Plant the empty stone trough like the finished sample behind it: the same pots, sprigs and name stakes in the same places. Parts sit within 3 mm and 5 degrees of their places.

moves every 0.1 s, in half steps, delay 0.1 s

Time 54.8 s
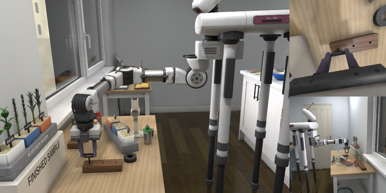C515 R440611470499600508600500504041e473543549

R514454537500516500500e504470544
R525458571500530498500e507468574
R533462599500544498500e515470599
R537470614500552498500e525476619
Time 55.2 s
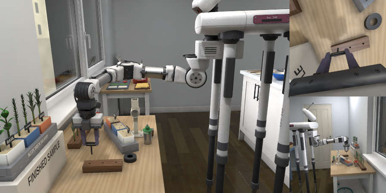C515 R444600481500600508599500487041e475535564

R542478620500556498500e533480619
R542482622500558498500e544482620
R542484622502558498500e553480618
R542486622502558498500e561482611
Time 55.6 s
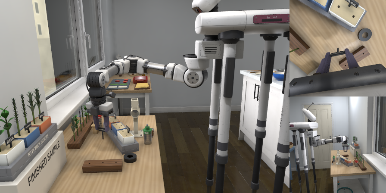C515 R451595502503600506589500454041e481532583

R542488622500556498500e571486609
R542490622500556498500e581486606
R540492620500552500500e589486598
R535494603502544500500
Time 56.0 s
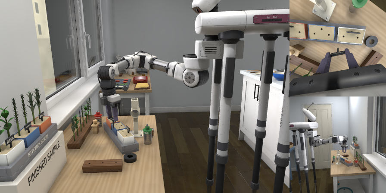C515 R460593528506600504563500422041e496529606

R528498581500534498500
R516506547500520498500
R507512522500510500500
R500510506
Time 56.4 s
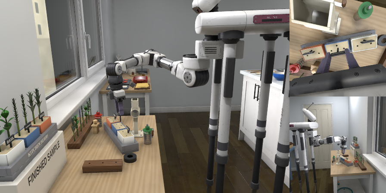C515 R465592545507600503542499409041e510528619

hold
hold
hold
R500512500
R502524500
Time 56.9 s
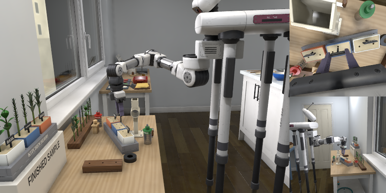C515 R466594546507600503540500409041e511529620

R502528500
R500524502
R500524500
R500528500e498506500
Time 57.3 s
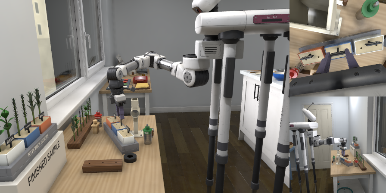C515 R466599546507600503540500409041e510532620

R500524500
R500516500
R500508500
hold
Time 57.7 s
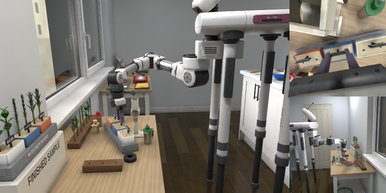C515 R466603546507600503540500409041e510533620

hold
R500500500500500500511
hold
hold
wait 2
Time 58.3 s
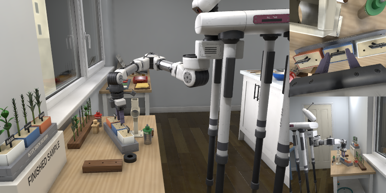C515 R466604546507600503540500409051e510533620

hold
hold
hold
hold
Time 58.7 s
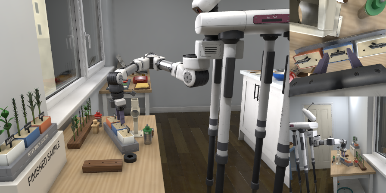C515 R466604546507600503540500409052e510533620

hold
R500494500
R500486500
R500474500
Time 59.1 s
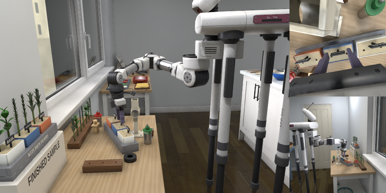C515 R466603546507600503540500409052e510533620

R498468498500502500468
R488470493498508504500
R471478483496516510500
R446486466495530520500
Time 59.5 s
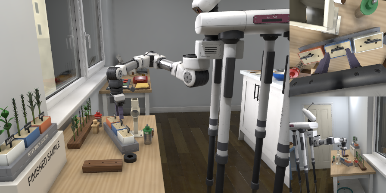C515 R464597545505600502537500407040e510531620

R424494453493542530500e471490473
R409502442492548536500e460488462
R403508440494550540500
R403512440498550542500
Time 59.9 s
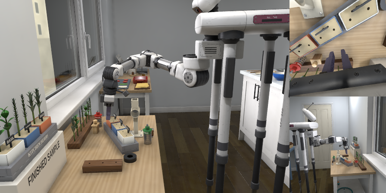C515 R448596535483599499508500400020e504529615

R401516442504548544500
R401520446508546544500
R406524454508542542500e436508407
R421530470507532532500e450514422
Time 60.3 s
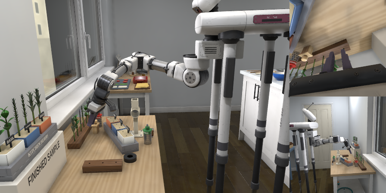C515 R427600523457589512473500404020e491530600

R437532487507522524500e465522444
R458532500505512514500e481522469
R476526505
R488514505
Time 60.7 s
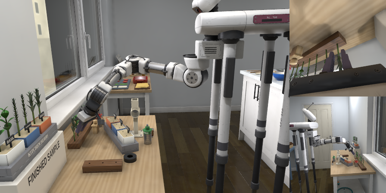C515 R416606521447582522460499408020e483533587

R496506502
hold
hold
R492516504
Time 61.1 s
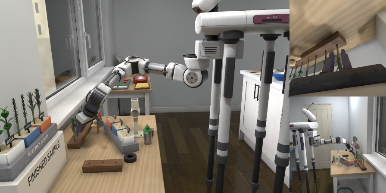C515 R415607521447582522460499408020e483534587

R484530509500502500500
R478536511
R478534509
R482530509
